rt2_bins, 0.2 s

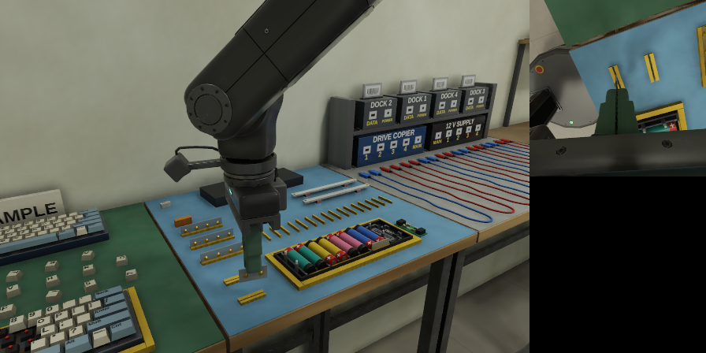R 395 219 61, 0 0 -100, 97 -24 0, 1. Base. Camera 17 410 337, 82 -46 -34, -50 -87 -2

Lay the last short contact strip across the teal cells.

0 128 120 129 127 126 46 254 128 128 128
